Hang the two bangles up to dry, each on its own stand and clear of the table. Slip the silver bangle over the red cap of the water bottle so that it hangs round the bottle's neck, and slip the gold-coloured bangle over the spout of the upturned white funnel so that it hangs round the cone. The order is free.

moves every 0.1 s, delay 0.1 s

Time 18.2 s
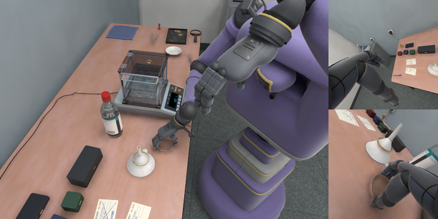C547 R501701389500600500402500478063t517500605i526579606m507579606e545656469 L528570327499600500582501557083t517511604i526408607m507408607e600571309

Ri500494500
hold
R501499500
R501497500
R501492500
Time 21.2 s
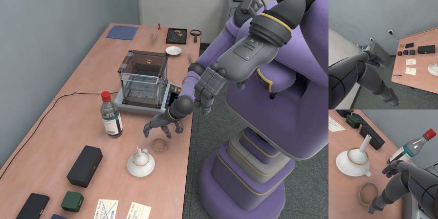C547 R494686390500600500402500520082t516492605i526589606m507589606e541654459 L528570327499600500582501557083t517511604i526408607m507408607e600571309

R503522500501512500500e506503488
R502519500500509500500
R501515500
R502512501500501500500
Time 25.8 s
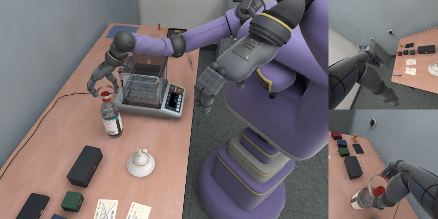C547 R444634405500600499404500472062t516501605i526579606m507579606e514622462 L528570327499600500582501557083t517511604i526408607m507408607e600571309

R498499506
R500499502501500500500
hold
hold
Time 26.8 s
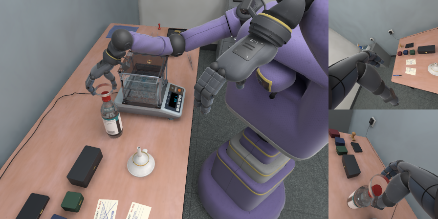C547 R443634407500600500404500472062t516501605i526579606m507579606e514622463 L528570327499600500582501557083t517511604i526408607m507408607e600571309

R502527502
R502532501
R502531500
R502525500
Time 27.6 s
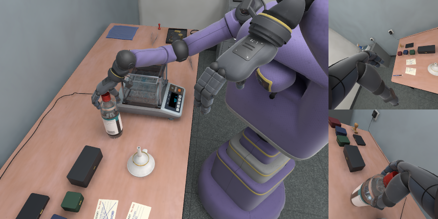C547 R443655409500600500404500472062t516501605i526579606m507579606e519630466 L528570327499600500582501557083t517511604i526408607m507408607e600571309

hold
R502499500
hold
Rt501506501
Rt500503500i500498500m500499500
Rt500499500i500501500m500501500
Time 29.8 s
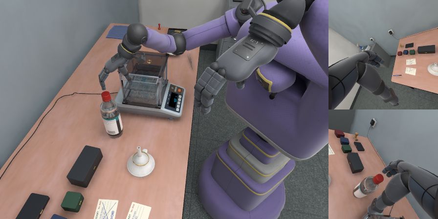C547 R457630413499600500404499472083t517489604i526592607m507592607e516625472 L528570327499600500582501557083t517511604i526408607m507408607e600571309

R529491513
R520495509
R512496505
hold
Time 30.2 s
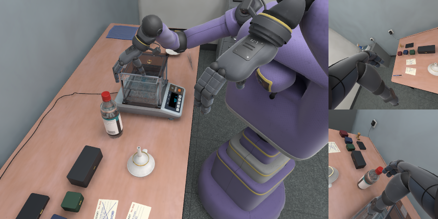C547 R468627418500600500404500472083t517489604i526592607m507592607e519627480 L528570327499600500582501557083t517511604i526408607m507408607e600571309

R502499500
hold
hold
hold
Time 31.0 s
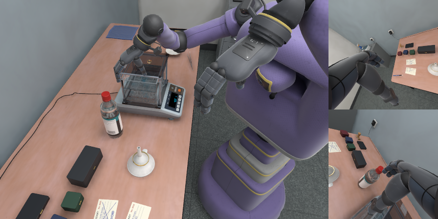C547 R469627418500600500404500472083t517489604i526592607m507592607e519627480 L528570327499600500582501557083t517511604i526408607m507408607e600571309

done
